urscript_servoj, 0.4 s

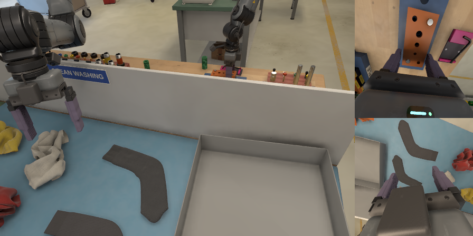R joints 25 -2 -1 92 -6 -102 7, 598 -221 386, 24 0 -97, 0 -100 0, 94. L joints -23 68 -65 104 -1 -33 143, 25 380 78, 0 0 -100, -87 48 0, 64. Torso joints 787. Base. Camera 1017 15 727, -75 6 -66, 16 98 -9
servoj([0.4336, -0.0264, -0.0184, 1.5986, -0.1026, -1.7882, 0.1223]) # right
rq_move(0) # right
servoj([-0.3985, 1.1920, -1.1272, 1.8070, -0.0203, -0.5834, 2.4875]) # left
rq_move(82) # left
set_torso([0.787])
set_base([0.000, 0.000, 0.0000])

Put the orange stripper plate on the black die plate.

servoj([-0.3934, 1.2089, -1.1165, 1.7983, -0.0422, -0.5602, 2.5017]) # left
set_base([0.000, 0.000, -0.0004])
